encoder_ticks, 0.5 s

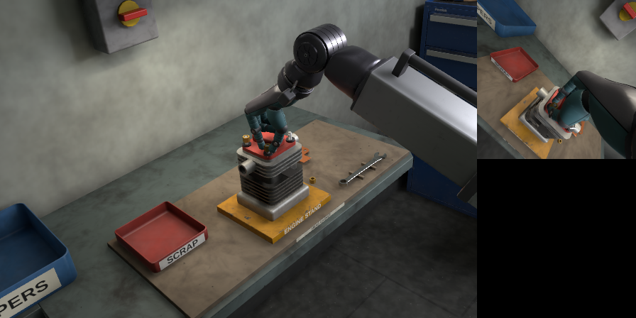R joints -18 114 178 4 -77 -6, 717 246 198, 0 0 -100, 91 41 -1, 0, tips 15 36 121, 17 60 122, 7 34 83, -8 30 75, -17 31 66. Torso joints 494. Base. Camera 30 644 658, 77 -37 -52, -49 -86 -11
1843,3342,178,2091,1170,1981,0,15,36,121,17,60,122,7,34,83,-8,30,75,-17,31,66,494,0,0,2048

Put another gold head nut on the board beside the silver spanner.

1871,3347,191,2205,1140,1800,0,16,47,117,18,48,119,7,31,75,-8,29,68,-16,31,58,494,0,0,2048
